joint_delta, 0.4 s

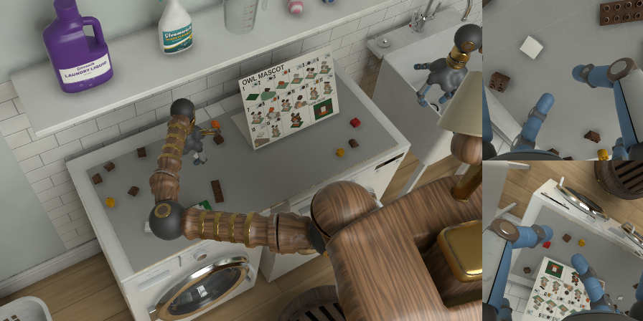R joints 70 101 -78 125 106 -94 -34, 531 -318 384, 0 0 -100, 0 100 0, 44, tips 0 -32 179, 146 0 158, 0 32 179, -146 0 158. L joints 70 74 -93 90 76 -85 58, 676 503 98, 2 -5 -100, -80 -60 1, 44, tips 0 32 178, 140 0 163, 0 -32 179, -146 0 158. Torso joints 408. Base. Camera -385 661 1674, 53 -18 -83, -25 -97 5

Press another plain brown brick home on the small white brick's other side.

R501499499502499501501499i501500499m500500500r499500499 L362501522274502521543501t500500500i506500494m500499500r500500500 T501 B500500500
